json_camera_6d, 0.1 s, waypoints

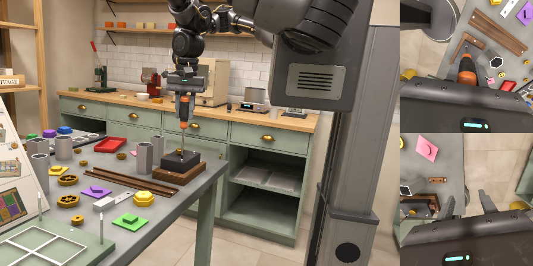R -79 -103 1247, -7 97 24, 20 -22 95, 56. L -48 -56 922, -7 97 24, -99 -10 12, 29. Base. Camera 388, 7 -97 -24
{"right": {"position": [-0.079, -0.103, 1.247], "rotation": [-0.977, -0.115, 0.180, 0.201, -0.220, 0.955], "gripper": 0.056}, "left": {"position": [-0.048, -0.056, 0.922], "rotation": [-0.139, 0.227, -0.964, -0.988, -0.098, 0.119], "gripper": 0.029}, "base": [0.000, 0.000, 0.000]}

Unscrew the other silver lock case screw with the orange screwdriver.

{"right": {"position": [-0.079, -0.104, 1.247], "rotation": [-0.976, -0.109, 0.190, 0.210, -0.218, 0.953], "gripper": 0.056}, "left": {"position": [-0.048, -0.056, 0.922], "rotation": [0.164, 0.246, -0.955, -0.984, -0.024, -0.176], "gripper": 0.000}, "base": [0.000, 0.000, 0.000]}
